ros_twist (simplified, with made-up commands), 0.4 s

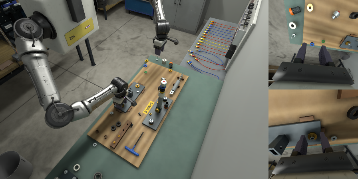R 393 -99 52, -1 0 -100, 4 -100 0, 41. L 432 327 184, 0 0 -100, -1 -100 0, 40. Base. Camera 754 -534 865, -33 54 -77, 86 51 -1

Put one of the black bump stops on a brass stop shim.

right_twist: {linear: {x: 0.040, y: -0.188, z: 0.061}, angular: {x: 0.00, y: -0.01, z: 0.91}}
right_gripper: {position: 0.041}
left_twist: {linear: {x: 0.000, y: 0.000, z: 0.000}, angular: {x: 0.00, y: 0.00, z: 0.00}}
left_gripper: {position: 0.040}
cmd_vel: {linear: {x: 0.000, y: 0.000}, angular: {z: 0.000}}
